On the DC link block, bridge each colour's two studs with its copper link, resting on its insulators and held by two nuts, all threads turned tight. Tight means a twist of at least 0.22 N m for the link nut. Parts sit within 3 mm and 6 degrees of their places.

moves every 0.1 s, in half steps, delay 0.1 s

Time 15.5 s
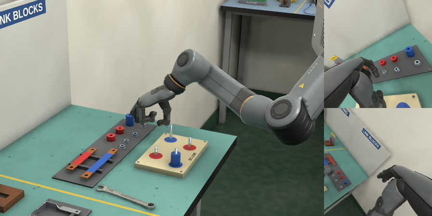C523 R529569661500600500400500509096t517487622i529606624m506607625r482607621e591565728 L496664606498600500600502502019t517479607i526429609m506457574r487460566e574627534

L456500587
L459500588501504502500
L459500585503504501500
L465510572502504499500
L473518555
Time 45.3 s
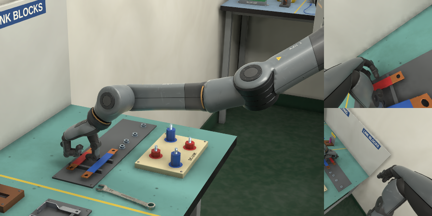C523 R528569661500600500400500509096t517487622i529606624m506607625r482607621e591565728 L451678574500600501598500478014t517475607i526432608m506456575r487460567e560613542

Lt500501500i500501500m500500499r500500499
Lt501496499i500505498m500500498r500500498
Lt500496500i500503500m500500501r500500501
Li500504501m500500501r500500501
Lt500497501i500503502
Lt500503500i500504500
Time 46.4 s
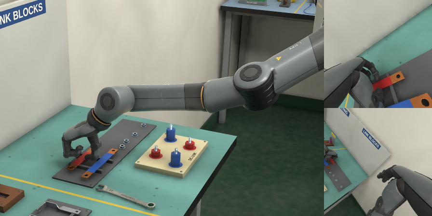C523 R528569661500600500400500509096t517487622i529606624m506607625r482607621e591565728 L451678574500600501598500478007t517472607i525440609m506456574r487460566e560613542

L500490500i500505498m500500497r500500497
L501476502500502500500t501496499m500500497r500500497
L506456501500510500500t501495498i500506497m500500497e501482468
L517444504500518500500t501494498i500507497m500500497r500500497
L545448507500522500500
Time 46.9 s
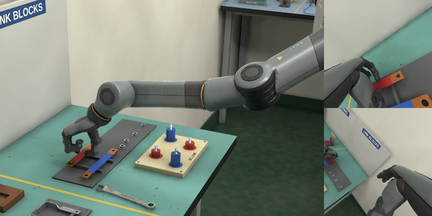C523 R528569661500600499400500509096t517487622i529606624m506607625r482607621e591565728 L452672574500600500596500473007t517471608i525440609m506456569r487460561e561610536

L575464514500522500500m500500497r500500497
L592480518502522499500
L598492520502522499500t501493497m500500497r500499498
L598500520502522499500
L597500522500522500500e547500444
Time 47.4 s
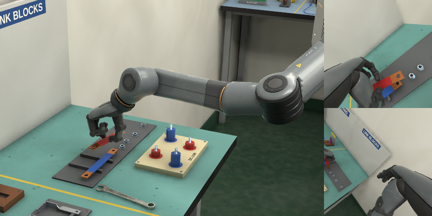C523 R528569661500600499400500509096t517487622i529606624m506607625r482607621e591565728 L471665578499600501590501456007t517471608i525440609m506456566r487460558e571612520

L597500522500522500500m500499498r500499499e543494449
L599502522502522499500
L598500520502522499500
L596500520501522497500
L585502517501524497500
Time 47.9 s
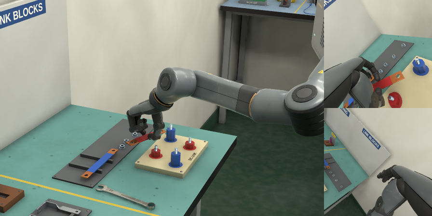C523 R528569661500600499400500509096t517487622i529606624m506607625r482607621e591565728 L497665583498600501579502439007t517471608i525440609m506455563r487458557e584612506

L568506514502522499500
L544510510500522500500
L523512507500520500500
L508506502500514500500
L503502501
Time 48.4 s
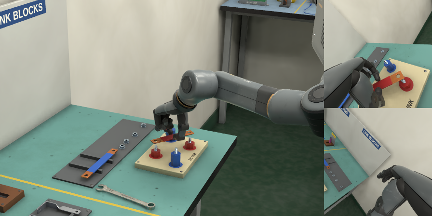C523 R528569661500600500400500509096t517487622i529606624m506607625r482607621e591565728 L513667587499600501564502423007t517471608i525440609m506455563r487458557e589609501

hold
hold
L500500500
L500504500499498498500
L501508502494498499500
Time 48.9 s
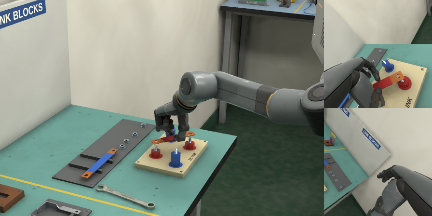C523 R528569661500600500400500509096t517487622i529606624m506607625r482607621e591565728 L514668587499600501564501423007t517471608i525440609m506455563r487458557e589609501

L501510502
L498510501497498502500
L500512500498498501500
L500512500
L500512500
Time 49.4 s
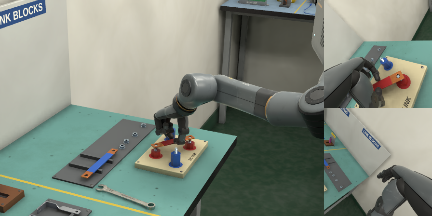C523 R528569661500600500400500509096t517487622i529606624m506607625r482607621e591565728 L513671587499600498565499424007t517471608i525440609m506455563r487458557e589611502

L500510500
L502510499
L502510499
L501510502
hold
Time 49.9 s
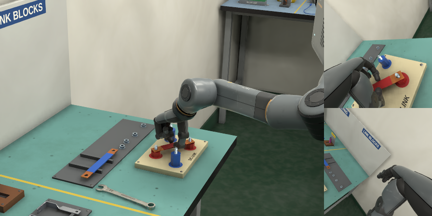C523 R528569661500600500400500509096t517487622i529606624m506607625r482607621e591565728 L513674587499600498565499424007t517471608i525440609m506455563r487458557e589613503

hold
L500500500
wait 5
Lt501496498i500503498
Lt500499500i500501500
Lt500501500i500499500
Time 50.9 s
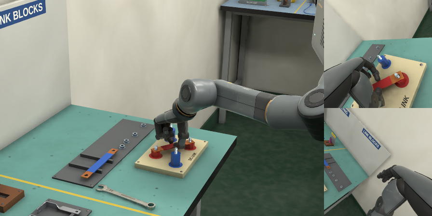C523 R528569661500600500400500509096t517487622i529606624m506607625r482607621e591565728 L513674587499600498565499424007t517471608i525440609m506455563r487458557e589613503

Lt500502500i500498500
Lt500503500i500497500
Lt500501500i500496500m500501504r500501503
L502496499t500499500m500500506r500501505
L502490499m500499507r500502506
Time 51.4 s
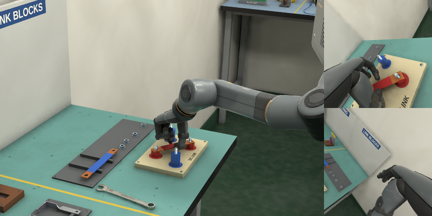C523 R528569661500600500400500509096t517487622i529606624m506607625r482607621e591565728 L513674587499600498565499424011t517474608i525437609m506456565r487459558e589613503

L496484500500494500500m500500506r500501506
L485478502500480500500m500500505r500500505
L474480507502470499500m500501504
L463488509502466499500r500500502
L454494510500466500500
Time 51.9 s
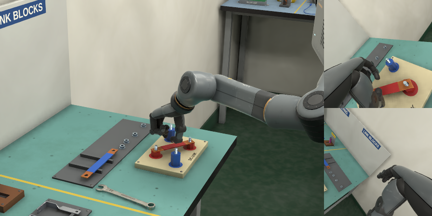C523 R529569661500600500400500509096t517487622i529606624m506607625r482607621e591565728 L509669588500600499576499435010t517472608i526436609m506456574r487460566e589614504

L453496511501466502500m500500501
L451498512501466502500
L453500511501466502500
L454500513501466502500
L454498513500466500500
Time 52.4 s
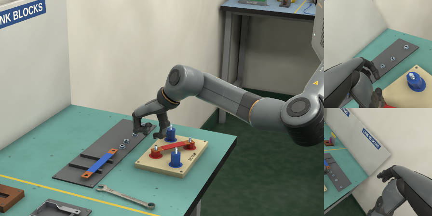C523 R528569661500600500400500509096t517487622i529606624m506607625r482607621e591565728 L495669591500600500594500466010t517472608i526435609m506456575r487460567e582623517

L454498510498466501500
L453500511499466503500
L453504511501466502500
L454506510501466502500
L460512509499466503500e475502547
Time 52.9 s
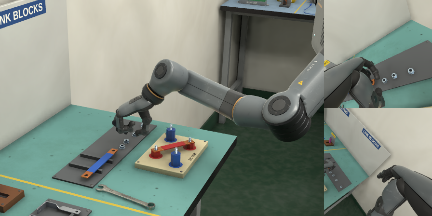C523 R528569661500600500400500509096t517487622i529606624m506607625r482607621e591565728 L482669594499600501600501498010t517472608i526435609m506456575r487460567e574626531

L472522508499466503500
L484524505499466503500
L494518502500466500500
L499512498500474500500
L500504500499486503500
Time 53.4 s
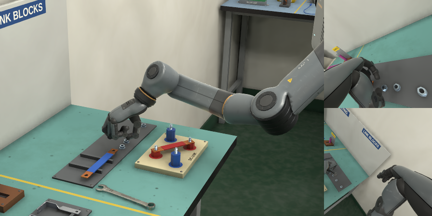C523 R528569661500600500400500509096t517487622i529606624m506607625r482607621e591565728 L478674595498600500596502528010t517472608i526435609m506456575r487460567e572628541

hold
L502500499500500500500
hold
L500500500
L500506500
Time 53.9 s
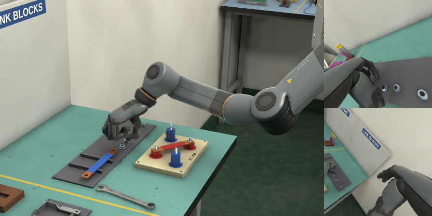C523 R528569661500600500400500509096t517487622i529606624m506607625r482607621e591565728 L478674595498600500595502530010t517472608i526435609m506456575r487460567e572628541

L500520500
L499528498500502500500
L499528498
L500520500
L501510502
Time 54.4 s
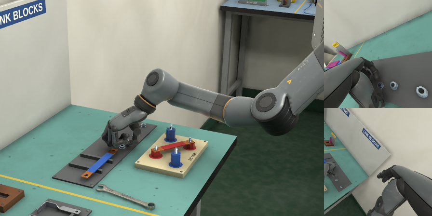C523 R528569661500600500400500509096t517487622i529606624m506607625r482607621e591565728 L478680595498600500596502529010t517472608i526435609m506456575r487460567e572629542

hold
hold
Lt501499500
Lt500495500i499506500
hold
hold
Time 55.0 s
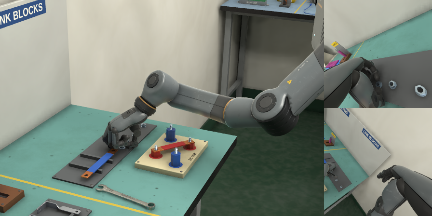C523 R528569661500600500400500509096t517487622i529606624m506607625r482607621e591565728 L478680595498600500596502529004t517469608i525440609m506456575r487460567e573629543

Li499506499
Lt501503500i500502499
Lt501500499i500504498m500500499r500500499
Lt501496497i500505496m500500497r500500497
Lt501494497i500505497
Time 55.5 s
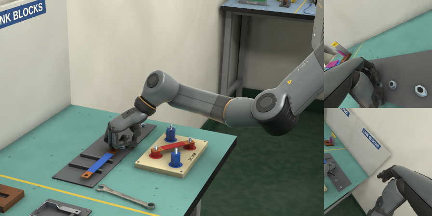C523 R528569661500600500400500509096t517487622i529606624m506607625r482607621e591565728 L478680595498600500596502529004t517470608i525443609m506456574r487460566e573629543

Lt501492497i500507497m500500497r500500497
Lm500500497r500500497
L502494499m500500497r500500497
L502484499m500500497r500500497
L500468500500496500500
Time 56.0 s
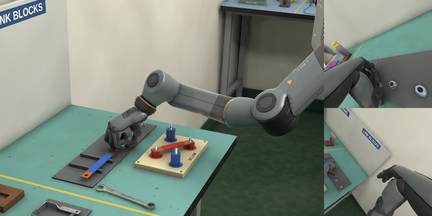C523 R528569661500600500400500509096t517487622i529606624m506607625r482607621e591565728 L478679595498600500596502529003t517469607i525442609m506456569r487460561e573629542

L500446500500490500500m500500497r500499497
L515436490499484498500e494488490
L539442473501482497500e510498467
L563458458501482497500t500493497m500500497r500499498
L580480447499482498500
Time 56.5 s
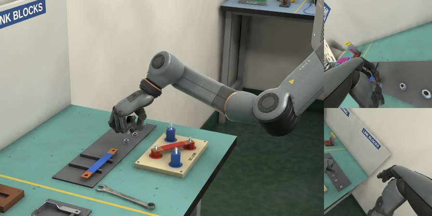C523 R528570661500600499400500509096t517487622i529606624m506607625r482607621e591565728 L486665590498600500591501542003t517469607i525442609m506456566r487459558e575629536

L579496445499482498500
L570504453501482497500
L553508464499482498500
L534512479499482498500
L517512489499484498500
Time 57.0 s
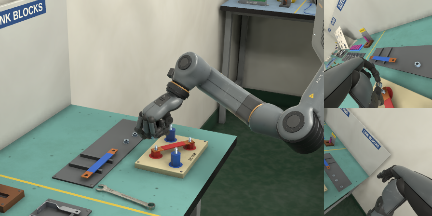C523 R529569661500600500400500509096t517487622i529606624m506607625r482607621e591565728 L501665579498600500584501555003t516469607i525442610m506456564r487458556e585634528

hold
L502504499
hold
hold
L500508500497496507500e501498497
L499516503493494512500
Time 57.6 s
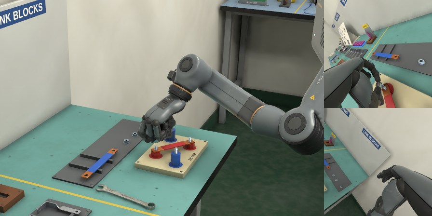C523 R528569661500600500400500509096t517487622i529606624m506607625r482607621e591565728 L503666578499600500580501560003t516469607i525442610m506456564r487458556e587635529

L501516502495490508500
L501510502499486503500
L501506502500484500500
L500504500500482500500
L500504500500480500500
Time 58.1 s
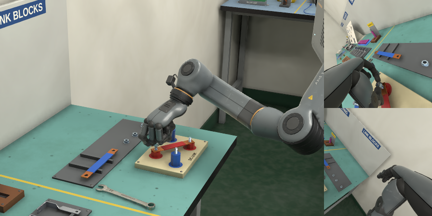C523 R528569661500600500400500509096t517487622i529606624m506607625r482607621e591565728 L502670579494600497572507569003t516469607i525442610m506456564r487458556e586636533

L500506500500480500500
L501508502500482500500
L502510499498488501500
L502506499498494501500
L500502500500498500500
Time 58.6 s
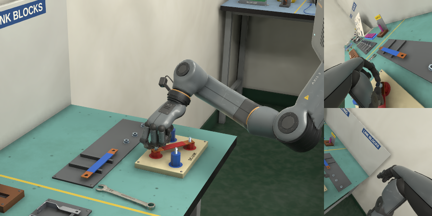C523 R528569661500600500400500509096t517487622i529606624m506607625r482607621e591565728 L503671579494600496561507579003t516469607i525442610m506456564r487458556e586637537

hold
hold
L500502500502522499500
L500502500501546497500e512486448
L499500498501562497500
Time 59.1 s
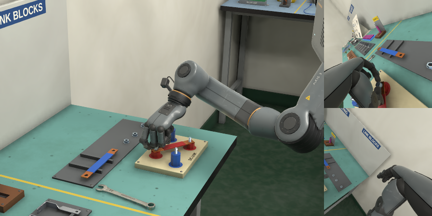C523 R528569661500600499400500509096t517487622i529606624m506607625r482607621e591565728 L502672579495600497573506568003t517468607i525442610m506456564r487458556e587636532

L497500499502570499500
L497500499502574499500
L498500501501574497500
L498500501501574497500e509454435
L500500500502568496500
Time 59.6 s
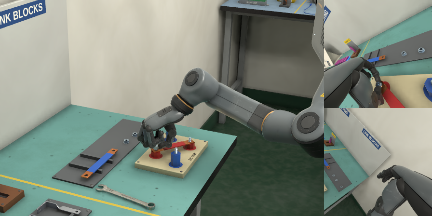C523 R528569661500600499400500509096t517487622i529606624m506607625r482607621e591565728 L502672579496600500599504515003t516468607i525442610m506456564r487458556e591630518

L500500500502542499500
L502500499500516500500
hold
Lt502495498i499508495m500499500r500499500
L502500499502498499500t501496499i499506497
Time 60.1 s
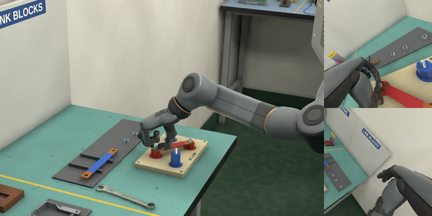C523 R528569661500600500400500509096t517487622i529606624m506607625r482607621e591565728 L501672579497600501599503488002t516468607i525442610m506456564r487458556e591623510

L502498499502494499500t501499500i500502499m500500499
L502498499499486498500t500501500i500499500m500501500r500501500
L502498499498474497500t500502500i500499500
L500496500500458496500t499503500i500498500
L500496500501432497500t499502500
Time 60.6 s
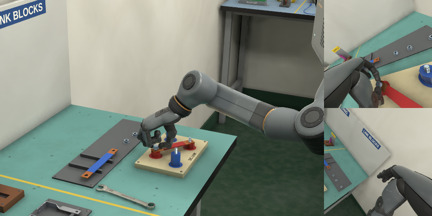C523 R528569661500600500400500509096t517487622i529606624m506607625r482607621e591565728 L502672579499600501600501508005t517469607i525441610m506456564r487458556e590627514

L503498498500414500500t500499500i500498500m500500501r500500501e482540566
L517502487498440501500i500498499m500500505r500501505
L527506478497476499500m500501507r500500506
L515506502m500501507r500501505
L498502534500500500500m500500505r500501504
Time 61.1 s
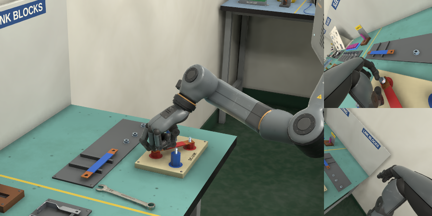C523 R528569661500600499400500509096t517487622i529606624m506607625r482607621e591565728 L505672576499600501588500548005t517469607i525438609m506457569r487459561e590633521

L480500546i500501500m500499503r500501503
L470502543i500504499
R499502510 L473502510
L486500474m500500501r500500501
R503498493 L506500449r500500502
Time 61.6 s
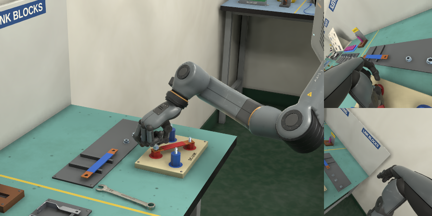C523 R528570662500600499400500509096t517487622i529606624m506607625r482607621e591565728 L500672583499600500588500548005t517469607i525439609m506456573r487460565e585633528

L523500443m500500501
R500498493 L530502455t495498500m500500501e530494462
R499498491 L527502487t496496499e518496479
L513500525t499499500
L497500552t501500500
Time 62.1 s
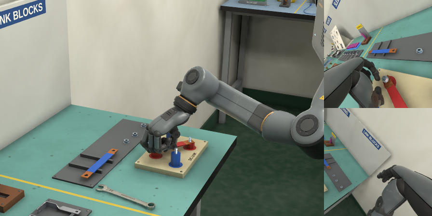C523 R528569660500600500400500509096t517487622i529606624m506607625r482607621e590565728 L506672575499600501588500548004t516468607i525439609m506456574r487460567e591632520

R501502509 L479498553t501500500
L471502547
R502500506 L475502509
L485498472
L506500449
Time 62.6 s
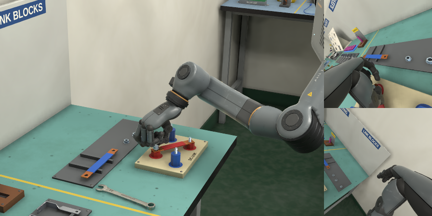C523 R528569662500600499400500509096t517487622i529606624m506607625r482607621e591565728 L500672582499600501588500548005t518469608i525439609m506456574r487460567e586633527

R500498493 L521502444t499500500
L529502456e529494463
R499500491 L527500487t496496499
L515502524t499499499
L496502550
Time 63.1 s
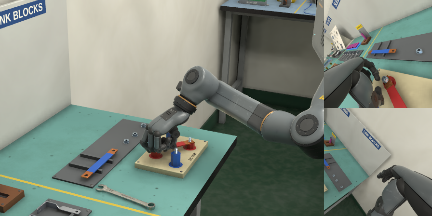C523 R528569660500600500400500509096t517487622i529606624m506607625r482607621e590565728 L506673576499600501588500548004t516468607i525439609m506456574r487460567e591633521

R501500509 L478498552t501500500
R500500507 L471502544i500502500
R500500507 L475502509
L486498474
L506498449
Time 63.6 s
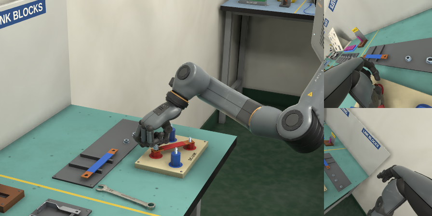C523 R528569662500600499400500509096t517487622i529606624m506607625r482607621e591565728 L500672582499600501588500548005t518469608i525439609m506456574r487460567e586633527

R502498492 L521500444e529492453
L529502456
R499500491 L529502486t496496499
L515502524t499499500
L497500552
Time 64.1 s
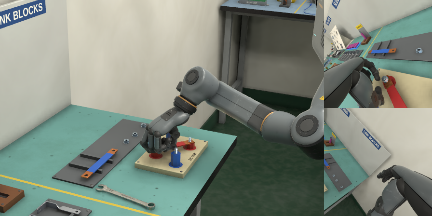C523 R528569660500600500400500509096t517487622i529606624m506607625r482607621e591565728 L506673575499600501588500548004t517469608i525439609m506456574r487460567e591632520

R501500509 L479498553
L471502544
R502500506 L474502507
L485500472
L506500449
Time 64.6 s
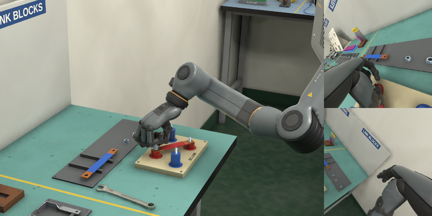C523 R528569662500600499400500509096t517487622i529606624m506607625r482607621e591565728 L500672583499600501588500548004t517469608i525439609m506456574r487460567e585633528

R500498493 L521500444e530490455
L529502460t497497499e527492464
R498500494 L528502492
L514502526
L496500550
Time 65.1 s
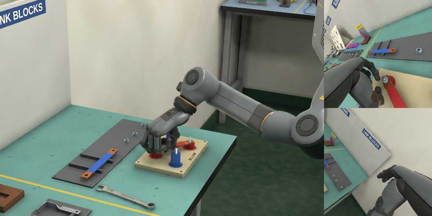C523 R528569660500600500400500509096t517487622i529606624m506607625r482607621e590565728 L506673576499600501588500548004t517468608i525439609m506456574r487460567e591633521

L478498552
L473502543
R500500507 L474502504
L485500472
R501498494 L506498449
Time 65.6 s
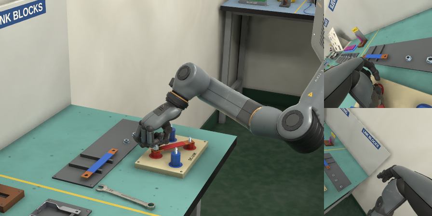C523 R528569662500600499400500509096t517487622i529606624m506607625r482607621e591565728 L500673582499600500588500548004t517468608i525439609m506456574r487460567e586633528

L522500446
L527502461e527494464
R498500494 L526502493
L514500526
R500502504 L497500552
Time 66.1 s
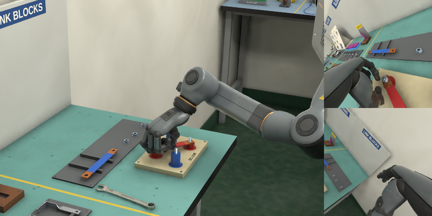C523 R528569660500600500400500509096t517487622i529606624m506607625r482607621e591565728 L505673575499600501588500548004t517469608i525439609m506456574r487460567e591632520

L479498549
R500500504 L473502543
R500500507 L474502507
L485498472
R502498496 L504498450
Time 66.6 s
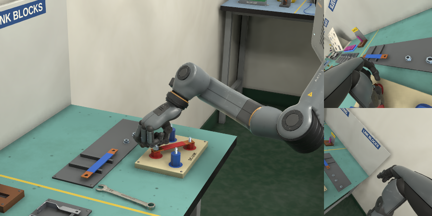C523 R528570662500600499400500509096t517487622i529606624m506607625r482607621e591565728 L500673582499600501588500548004t517468608i525439609m506456574r487460567e586633528

R502498492 L521500447t499500500
L517498470e513494475
R499498491 L504494507t496496498
L498496520t499498499
L500498514t500499500
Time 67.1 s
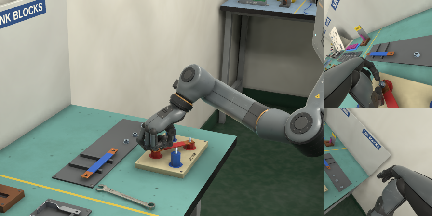C523 R529569660500600500400500509096t517487622i529606624m506607625r482607621e591565728 L503672577499600501588500548005t517469608i525439609m506456574r487460567e588632523

R503502508 L501498509t501500500
R504500502
L504500495
L513504483
L521508477
